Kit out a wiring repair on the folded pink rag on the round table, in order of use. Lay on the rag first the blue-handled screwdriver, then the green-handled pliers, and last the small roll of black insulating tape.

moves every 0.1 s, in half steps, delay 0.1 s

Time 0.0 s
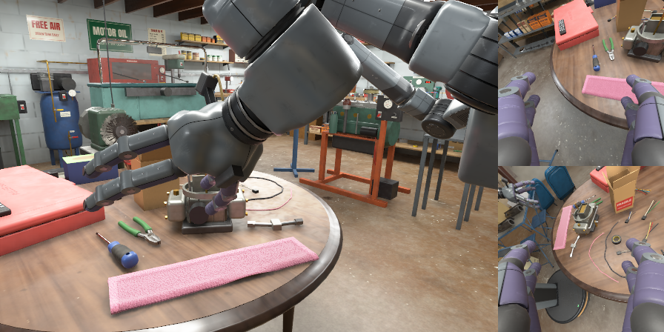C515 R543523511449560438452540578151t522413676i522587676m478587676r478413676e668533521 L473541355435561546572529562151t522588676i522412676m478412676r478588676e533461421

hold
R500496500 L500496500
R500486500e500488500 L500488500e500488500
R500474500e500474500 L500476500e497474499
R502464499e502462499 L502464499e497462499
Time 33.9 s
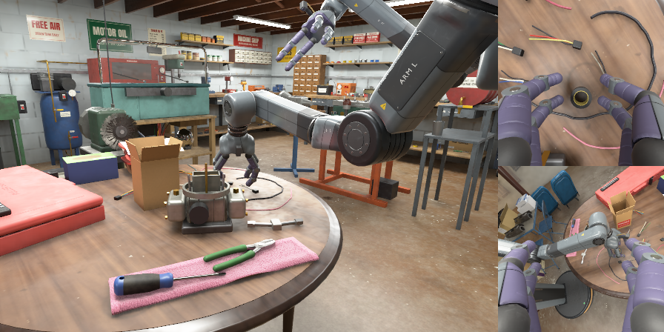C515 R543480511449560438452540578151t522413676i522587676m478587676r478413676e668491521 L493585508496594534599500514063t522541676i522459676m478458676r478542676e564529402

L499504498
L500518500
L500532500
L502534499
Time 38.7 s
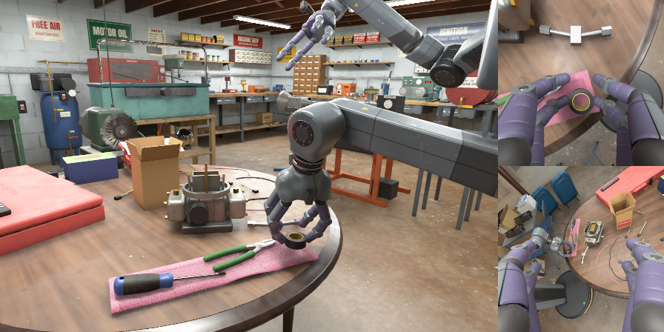C515 R543480511449560438452540578151t522413676i522587676m478587676r478413676e668491521 L530588416495594534599500514037t522529676i522472676m478471676r478530676e618530328

L500516500t500511500i500489500m500498498r500501498
Lm500496498r500503498
Lt500506500m500495499r500504499
Lm500495500r500505500
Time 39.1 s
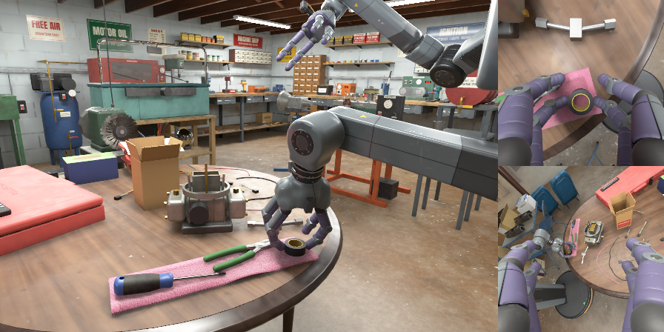C515 R543480511449560438452540578151t522413676i522587676m478587676r478413676e668491521 L530590416495594534599500514058t522539676i522462676m478467674r478533675e619530328

Lm500495502r500506501
L500500500m500496502
Lm500497501r500503501
hold
hold
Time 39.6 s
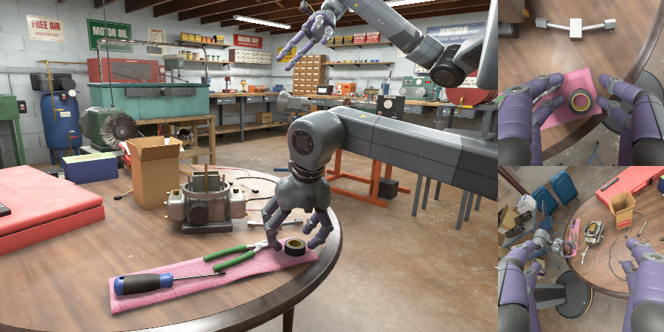C515 R543480511449560438452540578151t522413676i522587676m478587676r478413676e668491521 L530590416495594534599500514059t522539676i522461676m478461676r478539676e619530328

L500476500
L498448501t500504500i500496500m500496500r500504500
L496426506t500510500i500489500m500489500r500511500
L494414511i500490500
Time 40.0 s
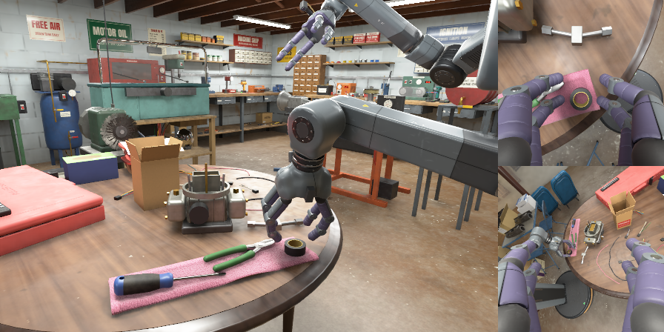C515 R543480511449560438452540578151t522413676i522587676m478587676r478413676e668491521 L529577417495594534599501514072t522546676i522454676m478455676r478545676e618531329

L486408518t500506500e457524523
L478408526e446534544
L471416537e437538565
L466430545e430534570
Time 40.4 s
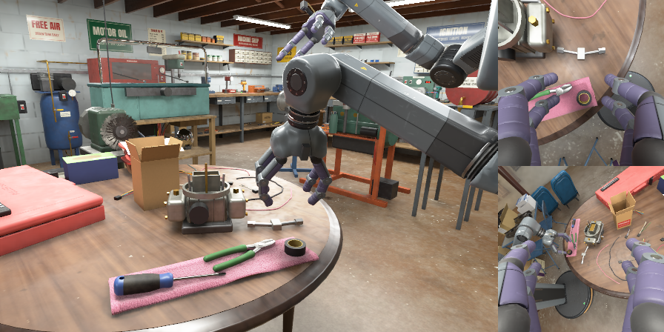C515 R543480511449560438452540578151t522413676i522587676m478587676r478413676e668491521 L525560422495594534599501514079t522549676i522451676m478451676r478549676e607537338

L465450543e433526560
L471468535
L484484519
hold
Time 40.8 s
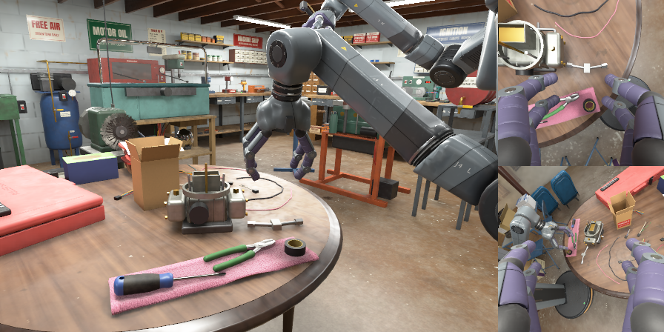C515 R543480511449560438452540578151t522413676i522587676m478587676r478413676e668491521 L519552429495594534599500514079t522549676i522451676m478451676r478549676e596541348

hold
hold
hold
hold
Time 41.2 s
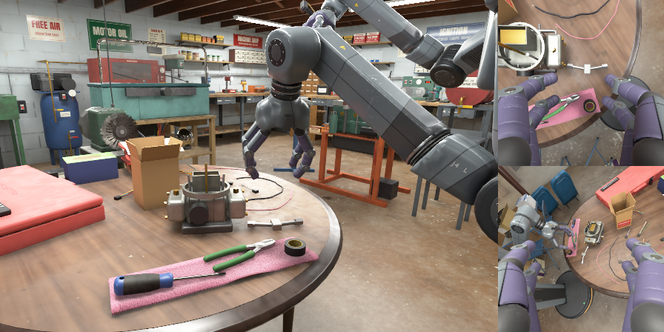C515 R543480511449560438452540578151t522413676i522587676m478587676r478413676e668491521 L519552429495594534599500514079t522549676i522451676m478451676r478549676e596541348

hold
hold
hold
hold
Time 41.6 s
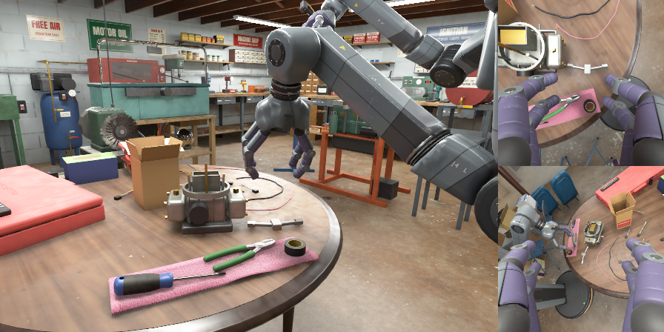C515 R543480511449560438452540578151t522413676i522587676m478587676r478413676e668491521 L519552429495594534599500514079t522549676i522451676m478451676r478549676e596541348

hold
hold
hold
hold
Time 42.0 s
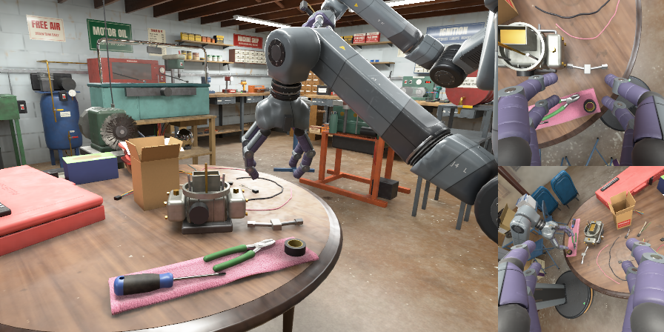C515 R543480511449560438452540578151t522413676i522587676m478587676r478413676e668491521 L519552429495594534599500514079t522549676i522451676m478451676r478549676e596541348

done
